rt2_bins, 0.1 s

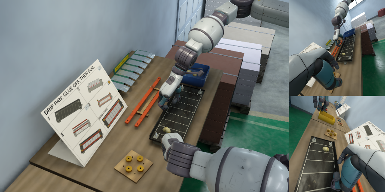R 715 156 82, -2 -4 -100, 47 88 -5, 19, tips 24 31 133, 25 85 135, 9 55 93. L 582 517 163, 10 -14 -99, -57 81 -17, 34, tips 21 -31 153, 30 -85 155, 6 -85 154. Base. Camera 425 1113 962, 31 -71 -64, -92 -40 0

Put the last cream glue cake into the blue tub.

0 127 147 128 129 128 138 214 128 128 128 128 128 128 128 128 128 128 128 128 128 128 128 182 128 128 128 128 128 128 128 128 128 128 128 128
